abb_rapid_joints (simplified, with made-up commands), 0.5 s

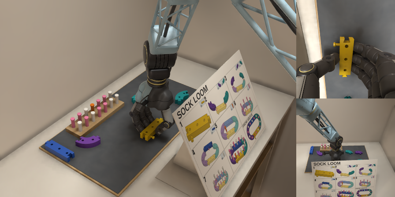R joints 9 51 -16 101 28 29 -44, 697 -241 47, 4 0 -100, 100 0 4, 25, tips 0 -25 175, 30 24 178, 0 24 178, -30 24 178. Torso joints 555. Base. Camera 205 522 823, 45 -67 -59, -82 -57 2
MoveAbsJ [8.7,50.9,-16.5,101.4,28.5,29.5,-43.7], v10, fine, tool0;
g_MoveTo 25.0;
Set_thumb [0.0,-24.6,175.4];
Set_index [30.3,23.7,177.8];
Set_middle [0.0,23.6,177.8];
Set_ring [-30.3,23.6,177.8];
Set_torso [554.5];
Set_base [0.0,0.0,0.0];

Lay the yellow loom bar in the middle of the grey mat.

MoveAbsJ [9.7,51.1,-15.4,102.0,29.1,27.5,-44.7], v20, fine, tool0;
g_MoveTo 10.0;
Set_thumb [0.0,-13.2,171.8];
Set_index [30.3,17.6,175.8];
Set_middle [0.0,17.6,175.8];
Set_ring [-30.3,17.5,175.8];
